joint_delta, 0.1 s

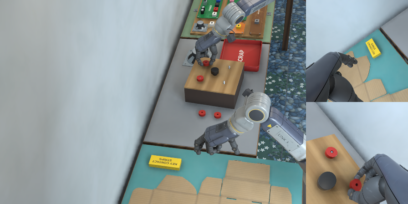R joints 45 87 -92 90 65 -57 38, 585 -168 97, -1 -1 -100, 97 23 -1, 11, tips 17 29 124, 15 65 125, 7 44 68, -10 40 60, -21 40 54. L joints 61 56 -44 102 47 -98 8, 501 358 163, 0 0 -100, -100 0 0, 96, tips 15 12 123, 23 -106 124, 6 -106 125, -10 -40 66, -21 -39 60. Torso joints 514. Base. Camera 425 1342 1288, 19 -71 -67, -98 -17 -10

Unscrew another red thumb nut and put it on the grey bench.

R525474528447659546174489t499514496i502487496m500500497r500501497l500501498 L500499499500498501500500t500500500i500500500m500500500r500500500l500500500 B500500500
